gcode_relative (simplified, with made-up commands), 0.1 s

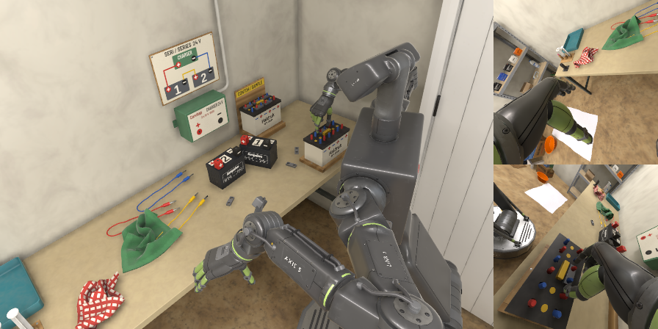R 303 -534 150, -1 0 -100, 41 91 0, 35, tips 15 12 124, 15 81 126, 6 43 68, -10 40 60, -22 41 54. L 297 399 305, -1 1 -100, -96 -29 1, 96, tips 15 12 123, 21 -106 124, 4 -106 125, -13 -107 122, -28 -104 102. Base. Camera -21 816 1040, 37 -70 -61, -91 -40 -10

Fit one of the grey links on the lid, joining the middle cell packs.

T1 G91 G1 X1.5 Y-0.2 Z9.3 A0.0 B0.0 C-0.7 S41.1
T1 M100 (middle) 0.0 -0.3 1.6
T1 M100 (little) -0.5 0.6 1.0
